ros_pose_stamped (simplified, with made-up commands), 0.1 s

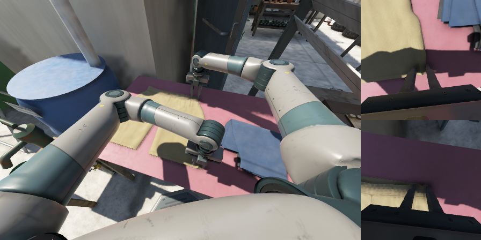R 730 -251 15, 0 0 -100, -49 -87 0, 34. L 287 -139 14, 0 0 -100, -49 -87 0, 32. Base. Head -12 52. Camera 128 -17 576, 60 -13 -79, -21 -98 0
right_pose: {position: {x: 0.7302, y: -0.2511, z: 0.0151}, orientation: {x: -0.967, y: 0.256, z: 0.001, w: 0.002}}
right_gripper: {position: 0.0344}
left_pose: {position: {x: 0.2867, y: -0.1391, z: 0.0144}, orientation: {x: -0.967, y: 0.255, z: 0.000, w: 0.002}}
left_gripper: {position: 0.0316}
base: {forward: 0.0000, left: 0.0000, turn_left: 0.000}
head: {pan: -0.211, tilt: 0.908}

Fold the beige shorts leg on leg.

right_pose: {position: {x: 0.7305, y: -0.2508, z: 0.0128}, orientation: {x: -0.967, y: 0.256, z: 0.001, w: 0.001}}
right_gripper: {position: 0.0314}
left_pose: {position: {x: 0.2874, y: -0.1384, z: 0.0127}, orientation: {x: -0.967, y: 0.255, z: 0.001, w: 0.002}}
left_gripper: {position: 0.0300}
base: {forward: -0.0001, left: 0.0001, turn_left: 0.000}
